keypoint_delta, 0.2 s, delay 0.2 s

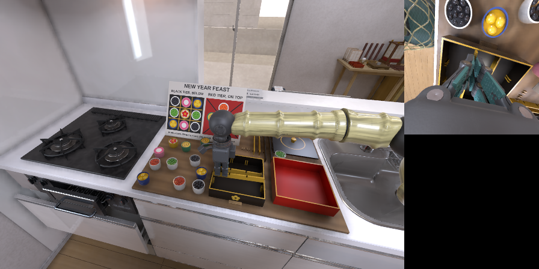R 77 558 478, 6 100 -1, 23 0 97, 3. Base. Camera 652, 0 61 79, 100 0 0

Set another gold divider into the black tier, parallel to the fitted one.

R512509497482500509480500500 B500500500
